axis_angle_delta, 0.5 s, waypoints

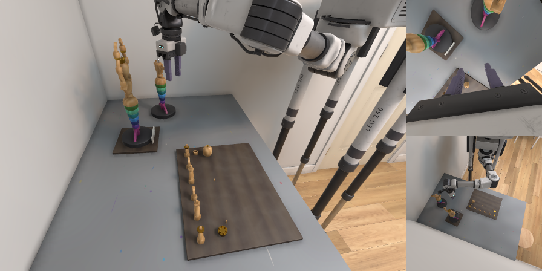R 662 -280 240, 0 -1 -100, -80 -60 1, 47. Base. Camera 867 400 495, -35 -72 -60, -91 42 3

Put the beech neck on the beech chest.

position: -0.8 15.4 -12.9; rotation: 0.00 0.02 1.00 31.4
base: 0.0 0.0 0.0
